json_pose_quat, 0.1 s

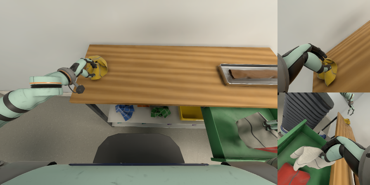R 202 -541 895, -1 -5 -100, 23 97 -6, 0, tips 13 35 103, 18 48 104, 4 48 104. L 449 208 962, 39 -29 -87, -90 10 -43, 24, tips 13 -21 104, 18 -57 105, 3 -58 105. Base. Head 0 55. Camera 123 -1 1356, 47 0 -88, 0 -100 0
{"right": {"position": [0.202, -0.541, 0.895], "rotation": [0.004, -0.115, -0.993, 0.027], "gripper": 0.000, "thumb": [0.013, 0.035, 0.103], "index": [0.018, 0.048, 0.104], "middle": [0.004, 0.048, 0.104]}, "left": {"position": [0.449, 0.208, 0.962], "rotation": [0.056, -0.626, 0.738, -0.245], "gripper": 0.024, "thumb": [0.013, -0.021, 0.104], "index": [0.018, -0.057, 0.105], "middle": [0.003, -0.058, 0.105]}, "base": [0.000, 0.000, 0.000], "head": [0.001, 0.959]}

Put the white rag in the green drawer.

{"right": {"position": [0.201, -0.557, 0.889], "rotation": [0.010, -0.128, -0.990, 0.058], "thumb": [0.015, 0.046, 0.099], "index": [0.017, 0.040, 0.101], "middle": [0.004, 0.045, 0.103]}, "left": {"rotation": [0.056, -0.626, 0.738, -0.246]}, "head": [-0.001, 0.959]}
